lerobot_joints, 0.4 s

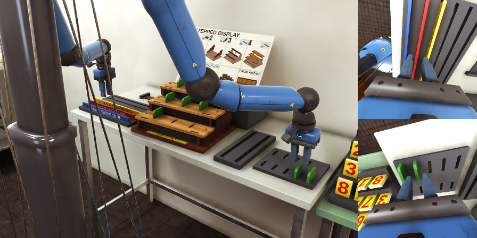R joints 53 17 69 7 -79 -44, 390 -585 72, 17 -3 -99, 17 99 0, 28. L joints 16 21 69 0 -90 -117, 542 351 102, 0 0 -100, 98 -18 0, 27. Torso joints 845. Base. Camera -677 -716 636, 81 44 -39, 48 -88 0
{"right_j1.pos": 53.2, "right_j2.pos": 16.7, "right_j3.pos": 69.0, "right_j4.pos": 6.9, "right_j5.pos": -78.7, "right_j6.pos": -44.3, "right_grip.pos": 30, "left_j1.pos": 16.3, "left_j2.pos": 20.8, "left_j3.pos": 69.2, "left_j4.pos": 0.0, "left_j5.pos": -89.7, "left_j6.pos": -116.7, "left_grip.pos": 28, "t1.pos": 845.0, "forward.pos": 0.0, "left.pos": 0.0, "turn_left.pos": 0.0}

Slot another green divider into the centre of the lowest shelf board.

{"right_j1.pos": 53.1, "right_j2.pos": 17.3, "right_j3.pos": 65.6, "right_j4.pos": 6.9, "right_j5.pos": -76.0, "right_j6.pos": -44.6, "right_grip.pos": 30, "left_j1.pos": 16.3, "left_j2.pos": 20.7, "left_j3.pos": 69.2, "left_j4.pos": 0.0, "left_j5.pos": -89.7, "left_j6.pos": -116.6, "left_grip.pos": 28, "t1.pos": 845.0, "forward.pos": 0.0, "left.pos": -0.1, "turn_left.pos": 0.0}
